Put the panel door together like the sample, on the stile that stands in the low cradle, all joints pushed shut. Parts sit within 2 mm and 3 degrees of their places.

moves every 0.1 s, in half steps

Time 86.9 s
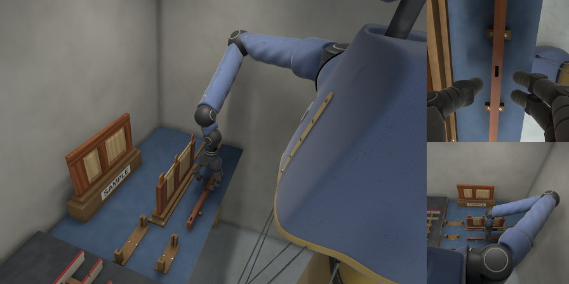C535 R515715470500600500594500466040t500468677i515530678m485530678e543574560

R499498496
R497498497
hold
hold
hold
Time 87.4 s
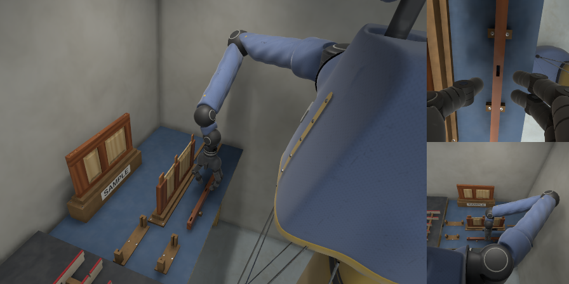C535 R515715470500600500594500466040t500468677i515530678m485530678e543575559

R497518488
R494540479t500505500i500496500m500496500
R494554479t500504499i500497499m500498499
R496552484t500509497i500492498m500493498
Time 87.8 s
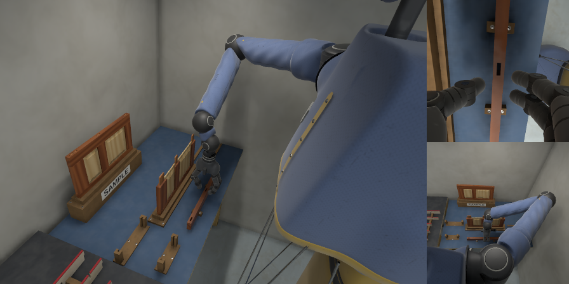C535 R513722468500600500594500466035t500471677i515528678m485528678e540580557

R501550491t500505500i500495500m500495500
R502548495m500497501e515540500
R501538497t500502501i500497501m500498501e525542503
R502526499t500504500i500496500m500496500e527536504
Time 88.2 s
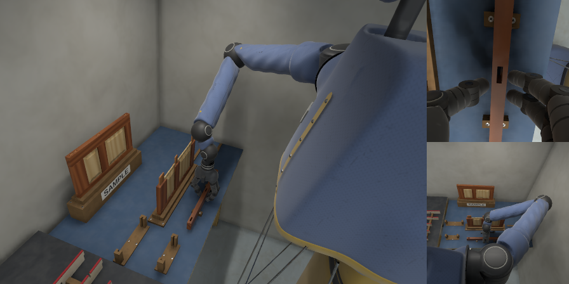C535 R513732467501600500594499466025t500476676i515523678m485524678e541589555

R501512497t500504500i500495500m500495500
Rt500504500i500495500m500496500
R501498497t500504500i500495500m500496500
Rt500499500i500500499m500495500
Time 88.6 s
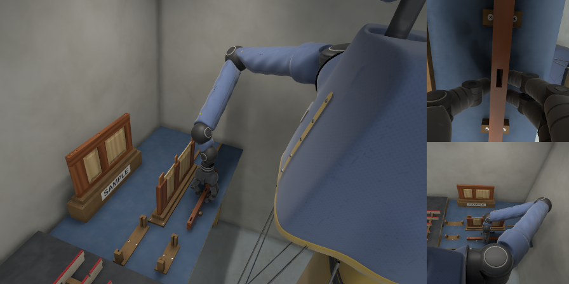C535 R513734467500600500594500466016t500480677i515519679m485519678e542591555

Rt500502499i500498499m500499499
Rt500510496i500492497m500494497
Rt500519492i500486495m500488495
Rt500522490i500483493m500484494
